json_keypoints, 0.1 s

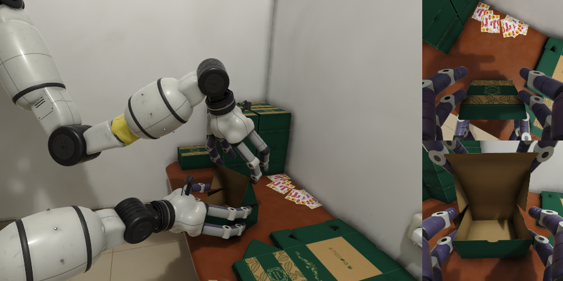R 762 340 74, 56 77 -31, 81 -59 0, 161, tips 29 -93 235, 29 94 235, -29 89 236, -29 -89 235. L 813 412 202, 26 33 -91, 80 -60 1, 116, tips 29 73 235, 29 -69 235, -29 -77 234, -29 76 234. Camera 853 -426 594, -16 92 -34, 98 18 2
{"right": {"points": [694.6, 247.9, 111.1, 688.8, 393.6, 74.2, 835.1, 286.5, 73.9], "thumb": [29.5, -92.8, 235.0], "index": [29.5, 94.1, 234.8], "middle": [-29.5, 88.9, 235.5], "ring": [-29.5, -88.6, 235.1]}, "left": {"points": [782.1, 371.9, 310.5, 868.1, 371.0, 202.6, 758.8, 452.3, 200.7], "thumb": [29.5, 73.0, 234.7], "index": [29.5, -68.8, 234.6], "middle": [-29.5, -76.6, 234.2], "ring": [-29.5, 76.0, 234.3]}}

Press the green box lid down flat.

{"right": {"points": [693.7, 247.3, 111.1, 671.6, 404.9, 74.3, 850.5, 273.9, 73.8], "thumb": [29.5, -111.8, 236.0], "index": [29.5, 117.1, 234.8], "middle": [-29.5, 110.9, 238.5], "ring": [-29.5, -109.6, 238.1]}, "left": {"points": [772.4, 357.2, 300.2, 854.2, 353.4, 189.7, 746.2, 433.7, 188.9], "thumb": [29.5, 70.3, 234.7], "index": [29.5, -69.8, 234.6], "middle": [-29.5, -70.6, 234.2], "ring": [-29.5, 71.0, 234.3]}}
